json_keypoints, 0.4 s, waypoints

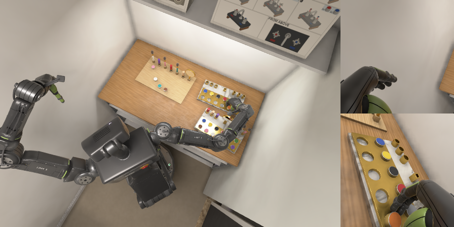R 35 -753 43, 1 0 -100, 97 -22 0, 25, tips 15 26 125, 24 65 125, 6 68 126, -10 43 56, -22 42 51. L 399 128 535, 0 0 -100, -100 0 0, 96, tips 15 12 123, 21 -106 124, 4 -106 125, -13 -107 122, -28 -104 102. Base. Camera -180 -152 1304, 28 -15 -95, -48 -88 0
{"right": {"points": [34.7, -753.5, 162.7, 13.2, -748.3, 42.6, 57.4, -758.4, 42.8], "thumb": [14.8, 25.9, 124.6], "index": [23.6, 64.9, 124.7], "middle": [6.5, 67.6, 126.1], "ring": [-10.4, 42.9, 56.1], "little": [-22.0, 41.6, 51.2]}, "left": {"points": [398.7, 128.9, 655.3, 340.8, 128.6, 535.3, 456.8, 128.2, 535.4], "thumb": [15.0, 12.0, 123.1], "index": [21.1, -105.6, 124.2], "middle": [4.0, -106.2, 125.3], "ring": [-12.5, -106.9, 121.5], "little": [-28.1, -104.4, 102.2]}, "base": [0.0, 0.0, 0.000]}

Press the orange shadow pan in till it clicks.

{"right": {"points": [34.6, -753.6, 162.7, 5.3, -746.5, 42.6, 65.3, -760.3, 42.9], "thumb": [14.7, 18.8, 124.3], "index": [23.6, 73.9, 124.7], "middle": [6.5, 75.6, 125.1], "ring": [-10.3, 41.6, 60.3], "little": [-22.0, 40.4, 54.3]}, "left": {"points": [398.8, 128.7, 655.3, 340.8, 128.4, 535.4, 456.8, 128.0, 535.3]}}
